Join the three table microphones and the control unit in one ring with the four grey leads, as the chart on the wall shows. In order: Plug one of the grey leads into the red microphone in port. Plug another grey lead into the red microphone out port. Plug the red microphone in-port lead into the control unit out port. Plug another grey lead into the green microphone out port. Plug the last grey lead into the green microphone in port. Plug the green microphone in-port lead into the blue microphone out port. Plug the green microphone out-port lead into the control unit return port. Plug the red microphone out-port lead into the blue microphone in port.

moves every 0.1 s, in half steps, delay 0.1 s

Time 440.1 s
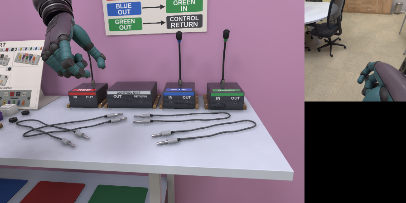C518 R472521373558581501484513402031t516514610i516577608m506544575r490540566l479539560e426403356

R481556626519456520500t501510498i500495500
R480558627514460517500t501504499i501495500
R478556629510464515500i500497500
R477556627504468512500t500499500
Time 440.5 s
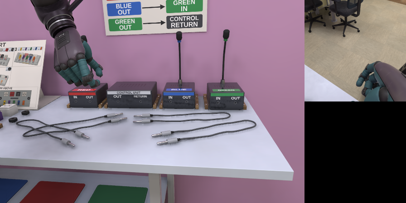C518 R469531396545586523508522403018t517524606i517569608m506544575r490540566l479539560e431408361

R475556628502472509500t500502500i500498500
R473556628499476506500t500504500
R470558628494480502500t500501500i500497499
R467558627492484499500t500505498i501494497m500500497r500501498l500500498
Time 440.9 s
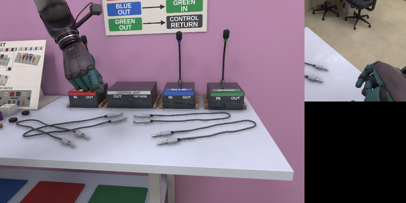C518 R464541419536588530522524405015t517526606i517567608m506544575r490540566l479539560e436418374

R465560629487488497500t500501499i500498499m500500499r500501500l501500500
R463562628485492494500t501505499i501496499m500500498r500501498l501500498
R462564624484496493500t500500501i499503501m500500502r500500501l500500501
R459566618482498491500t500499501
